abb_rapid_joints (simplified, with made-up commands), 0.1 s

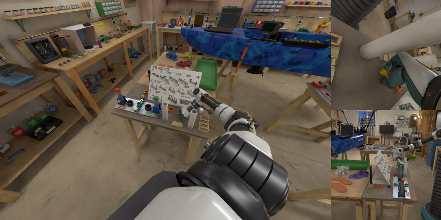R joints 2 59 70 103 -76 -122, 367 -518 879, 39 0 -92, 1 100 0, 18, tips 15 23 124, 15 70 125, 7 43 74, -10 40 66, -21 39 59. Torso joints 444. Base. Head -41 47. Camera 51 -59 1546, 51 -45 -73, -66 -75 0
MoveAbsJ [1.9,59.1,70.5,103.0,-76.5,-122.3], v10, fine, tool0;
g_MoveTo 17.9;
Set_thumb [14.9,23.5,124.5];
Set_index [15.0,69.9,125.3];
Set_middle [6.6,42.9,74.0];
Set_ring [-9.8,40.3,66.0];
Set_little [-21.3,39.1,59.3];
Set_torso [443.6];
Set_base [0.0,0.0,0.0];
Set_head [-41.3,46.8];

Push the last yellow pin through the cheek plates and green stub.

MoveAbsJ [2.1,58.6,70.0,102.4,-76.6,-122.6], v40, fine, tool0;
g_MoveTo 17.6;
Set_thumb [14.9,23.3,124.5];
Set_index [14.8,69.7,125.3];
Set_middle [6.6,43.0,73.5];
Set_ring [-9.8,40.2,65.5];
Set_little [-21.2,39.1,59.4];
Set_head [-41.1,46.8];
